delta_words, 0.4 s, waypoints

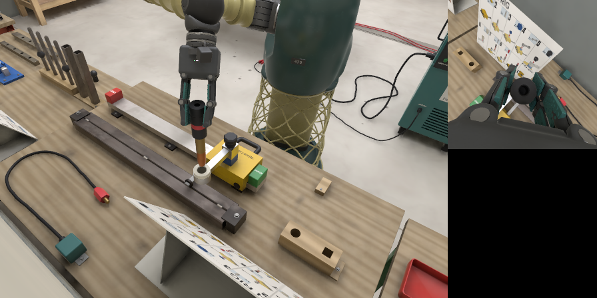R -54 414 506, -6 82 -58, -99 1 13, 35. Base. Camera 1611, 1 71 70, 100 -1 0

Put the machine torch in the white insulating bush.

R left 1 down 71 tipaway 0 close 11 B500500500
